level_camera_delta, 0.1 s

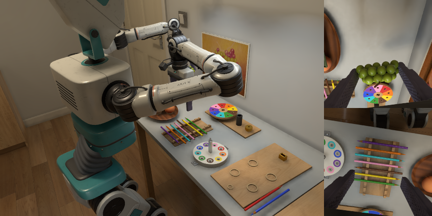R 38 534 952, 0 100 0, -50 0 87, 99. L 94 530 1297, 23 94 -26, 75 0 66, 84. Base. Camera 702, -5 50 86, 100 9 0

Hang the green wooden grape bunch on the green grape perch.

R500500500 L475493481500531500489
